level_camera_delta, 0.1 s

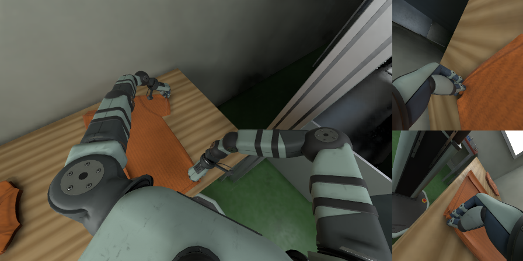R 2 661 135, -5 100 -3, -84 -6 -54, 0, tips 12 25 105, 17 36 103, 4 39 106, -10 38 103. L -182 661 620, -6 99 11, -91 -1 -42, 0, tips 12 -36 105, 18 -46 106, 2 -42 106, -11 -38 102. Base. Head 25 60. Camera 675, 0 87 50, 100 0 0

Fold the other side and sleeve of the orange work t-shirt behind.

R500499499499500500499t507544475i496480487m501487492r500500500 L498496499499500500500t507459473i497526486m503514492r500499500 B500500500
